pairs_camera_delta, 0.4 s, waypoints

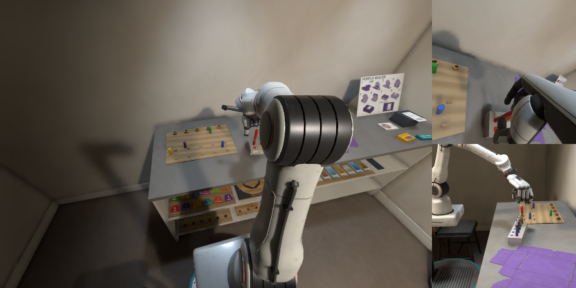R 188 -76 888, 9 72 69, 42 -66 63, 20, tips 23 37 154, 24 96 156, 9 61 105, -14 57 93, -30 55 84. Base. Camera 1519, 0 -72 -69

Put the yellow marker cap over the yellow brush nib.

position x=-142 y=+27 z=+8 rotation rx=-1.0 ry=-4.1 rz=-3.8 grip=-1 thumb thumb_x=+0 thumb_y=+0 thumb_z=+0 index index_x=+0 index_y=+0 index_z=+0 middle middle_x=+0 middle_y=+0 middle_z=+0 ring ring_x=+0 ring_y=+0 ring_z=+1 little little_x=+0 little_y=+0 little_z=+0 | base forward=+0 left=+0 turn_left=+0.0
